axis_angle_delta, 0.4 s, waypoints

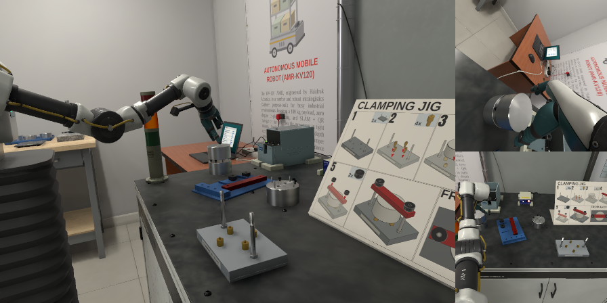R 706 -41 111, 40 -13 -91, 29 96 -1, 96, tips 15 -12 123, 24 105 124, 6 106 126, -10 40 66, -21 39 60. Base. Camera 221 -1089 282, 44 88 -19, 89 -46 -6

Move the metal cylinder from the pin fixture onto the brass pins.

position: 0.2 -0.2 -3.2; rotation: 0.53 -0.85 0.00 0.8; thumb: -0.1 0.0 0.1; index: 0.0 0.0 0.0; middle: 0.0 0.0 0.0; ring: 0.0 0.0 0.0; little: 0.0 0.0 0.0
base: 0.0 0.0 0.0
